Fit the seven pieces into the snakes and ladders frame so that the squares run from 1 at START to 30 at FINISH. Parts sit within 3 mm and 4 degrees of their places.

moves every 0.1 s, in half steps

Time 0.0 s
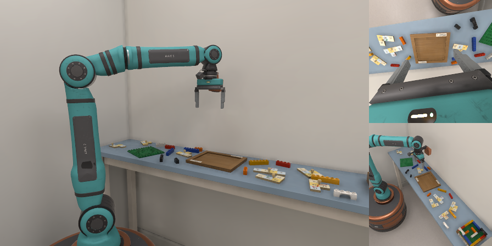C509 R530521512500600500409500541110

R498498499500500500460
R505504496500500500460
R514512490503502499460
R530528482506510497460
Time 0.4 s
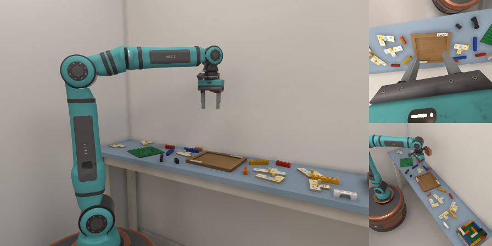C509 R532523511500600501409500541048

R547540475515518492471
R558548472520526488500
R562550472524532483500
R562550472523534483500
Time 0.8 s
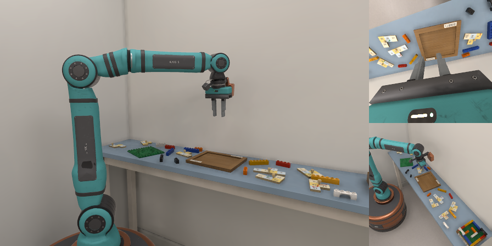C509 R542531507508599512417500555030

R561550473524536481500
R562550472522534480500
R562550472523536478500
R563550470522534475500
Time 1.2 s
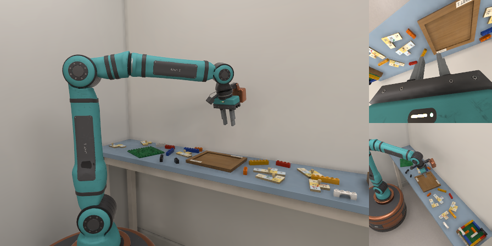C509 R553541502522595522430500572030

R562550472520536474500
R562550472518534473500
R562550472516536474500
R563552470516534474500
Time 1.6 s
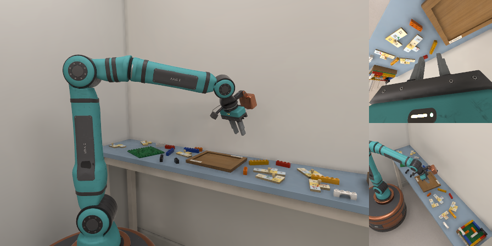C509 R565550497541587526447500585030

R563552470515536472500
R563552470513536471500
R560550471511536470500
R560552472509534469500
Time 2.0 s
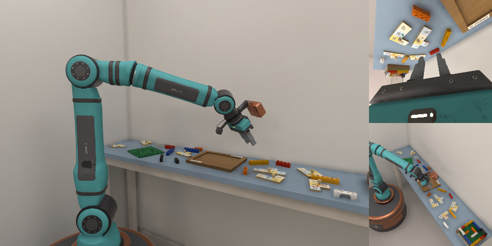C509 R576559492560577522466500594030

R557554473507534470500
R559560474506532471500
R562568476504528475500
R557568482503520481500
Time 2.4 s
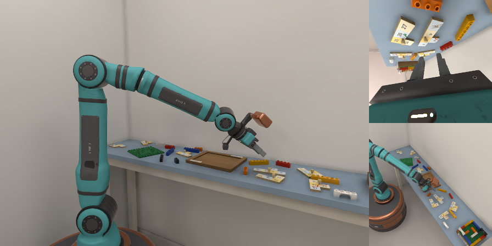C509 R587571488575566512484500599030

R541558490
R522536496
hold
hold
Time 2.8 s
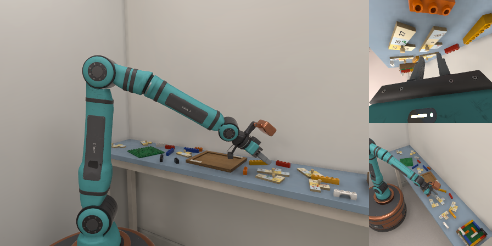C509 R592577487577563510487500599030

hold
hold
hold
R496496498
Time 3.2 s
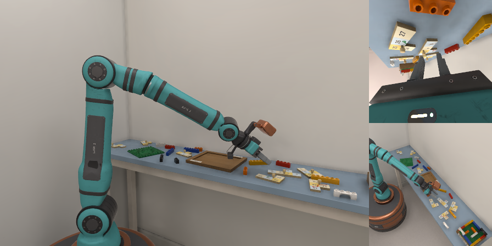C509 R592577487577563510487500599030

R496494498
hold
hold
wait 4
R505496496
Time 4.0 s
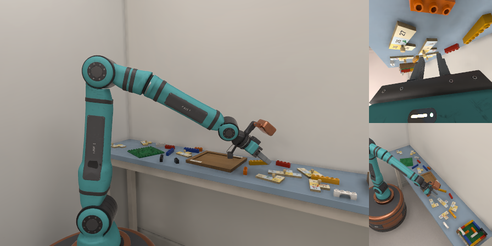C509 R591577487577563510487500599030

R515496492
R535496485
R554498479501498498500
R569508475
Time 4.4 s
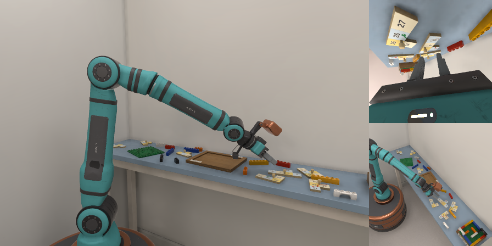C509 R598577484577563511486500599030

R574518475501496498500
R560532484
R542538493
R522534500
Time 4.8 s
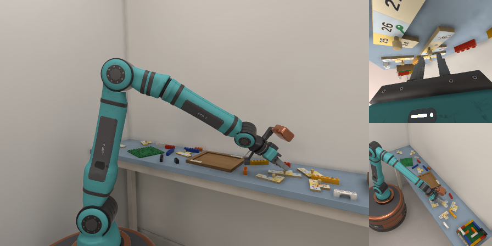C509 R609583482577563512485500599030

R511522501
hold
R500502500
hold
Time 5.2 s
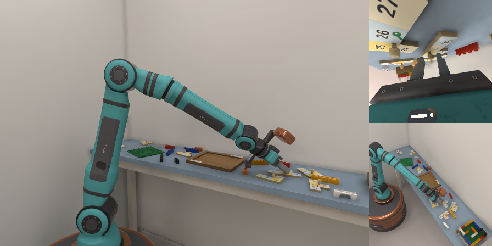C509 R610585482577563512485500599030

R498498499500500500470
hold
hold
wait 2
R498492499
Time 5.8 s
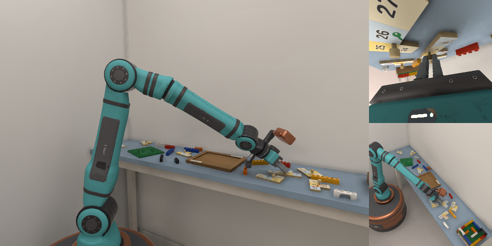C509 R610585482577563512485500599010

R498486499
R498474499
R498466499
R498468499
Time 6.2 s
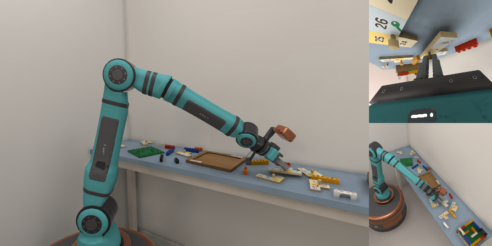C509 R610582482577563512485500599010

R497474501
hold
hold
R496496498
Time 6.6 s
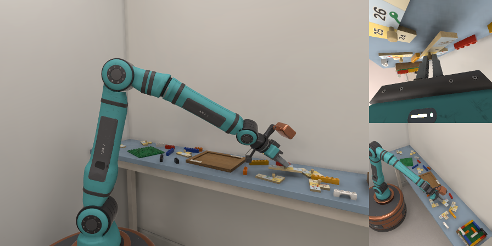C509 R610579482577563512485500599010

hold
hold
R493480501
R481466506
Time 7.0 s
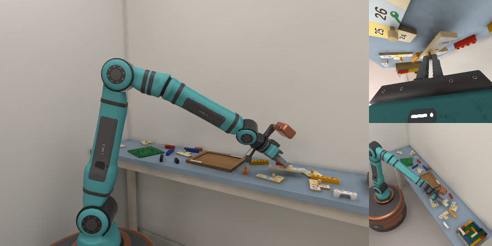C509 R610578482577563512485500599010

R450454519501504498500
R415460532500506500500
R390472542498510499500
R383484543500510500500
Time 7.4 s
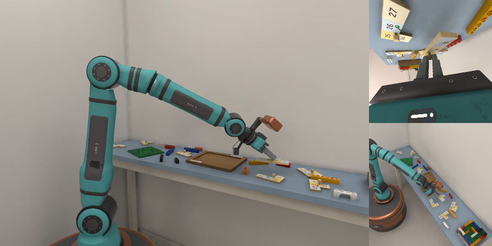C509 R595572488577563508489500599010

R385494544500512500500
R387496543502512501500
R385496544500512500500
R379496545500512500500
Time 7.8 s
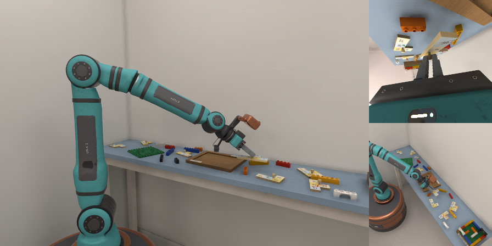C509 R575572495578563503496500600010

R374498547500512500500
R373498549500512500500
R373502549502512501500
R378506547502512501500
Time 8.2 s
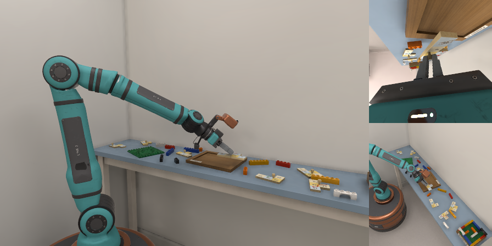C509 R553572504578562497504500600010

R396516538
R422524529
R454532519
R477532509
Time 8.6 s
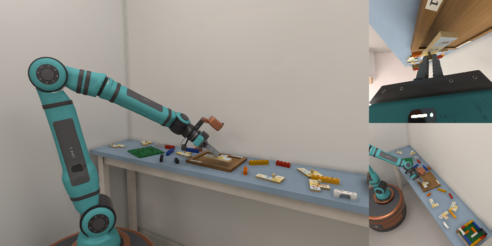C509 R540577509578562495506500600010

R494524503
R498516499500502500500
R498506499
R498502499
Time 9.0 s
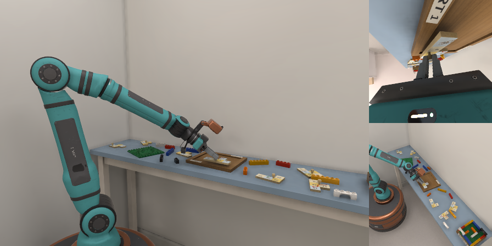C509 R540580509578563495507500600010

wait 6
R498500499
R496502498500498500500
R496504498
R498506499
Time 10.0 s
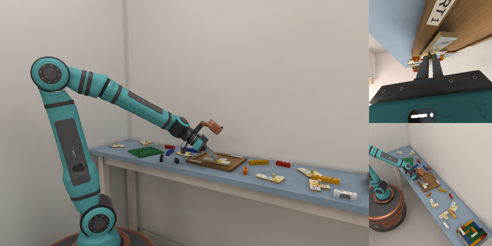C509 R540580509578563495506500600010

R498508499
R499510497
R498508495
R498508495
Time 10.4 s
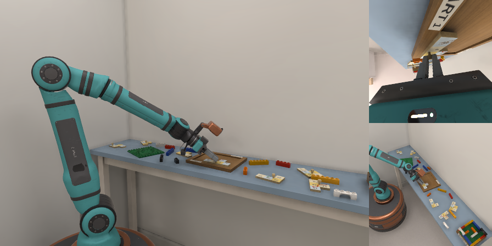C509 R540582509578563495506500600010

R499506497
hold
hold
hold
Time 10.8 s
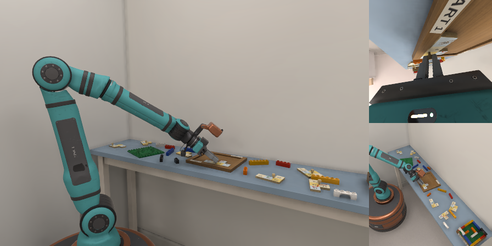C509 R540583509578563495506500600010

R498500499500500500520
hold
hold
hold
R496496498
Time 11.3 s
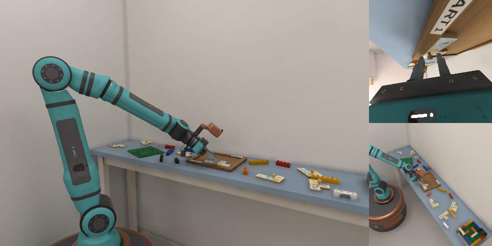C509 R540584509578563495506500600030

R494486499
R490472497
R497452492
R512438481500504500500
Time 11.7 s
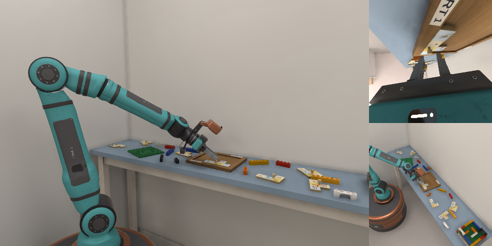C509 R539579508578563495506500600030

R548446464500514500500
R581464450500526500500
R600484442500536500500
R605492442500542500500
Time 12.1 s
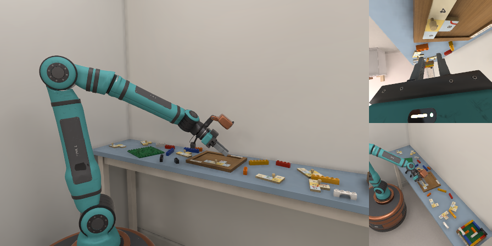C509 R553573500576563484521500598030

R600494442498546499500
R600496442498548499500
R599496441499548497500
R598498443499546497500
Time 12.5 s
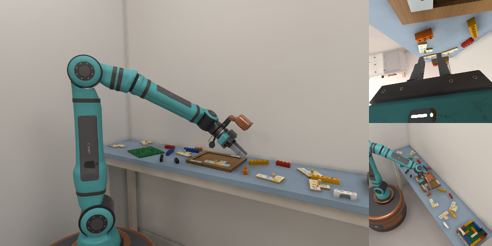C509 R570573490568563463547500588030

R598496443499546497500
R597496444498546499500
R597496444498546499500
R597498444498546499500
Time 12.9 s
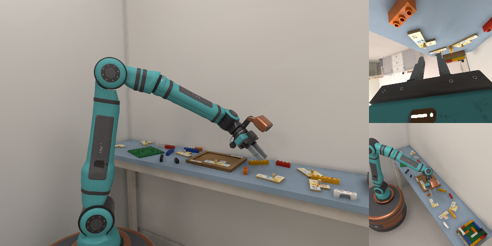C509 R588572481556563446570500572030

R594498445498546499500
R593498447498546499500
R593496447498546499500
R593496447498546499500
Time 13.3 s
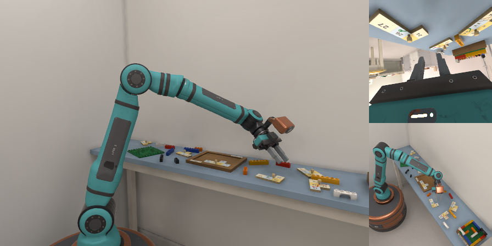C509 R605573472539563433587500550030

R592498449498546499500
R593500447498544499500
R590506448498540499500
R587512446498534499500
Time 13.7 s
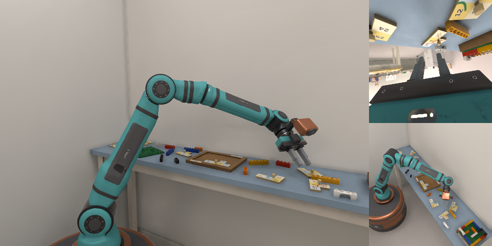C509 R622574463520563425597500525030

R564518455498522499500
R543520466498512499500
R516512482
R504504493
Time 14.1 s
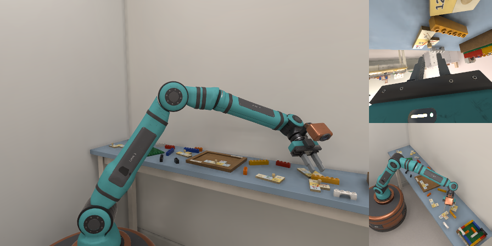C509 R629577457514562423598500518030

hold
R498498499
hold
R498500499
R500506496
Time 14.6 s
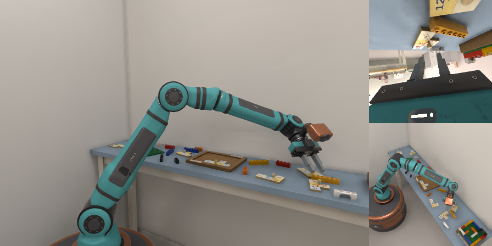C509 R629577457514562423598500518030

R500516491
R501530485
R503538481
R502536483
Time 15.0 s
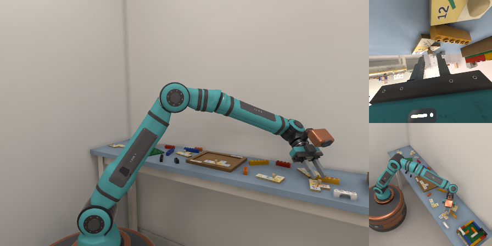C509 R630583455514562423598500518030

R500524487
R497510492
hold
hold
